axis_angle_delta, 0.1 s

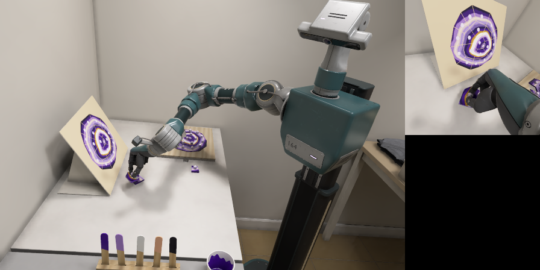R 473 -406 881, 31 2 -95, 7 -100 0, 1, tips 15 35 124, 16 57 126, 6 45 62, -10 42 56, -22 42 51. Base. Camera 805 391 1512, -55 -69 -47, -81 58 10

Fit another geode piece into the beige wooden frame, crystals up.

position: -5.6 -2.2 -0.1; rotation: 0.01 0.04 -1.00 8.2; gripper: 0.0; thumb: 0.1 1.2 -0.4; index: 0.2 -1.2 -0.4; middle: 0.0 0.0 0.1; ring: 0.0 0.0 0.0; little: 0.0 0.0 0.0
base: 0.0 0.0 0.0
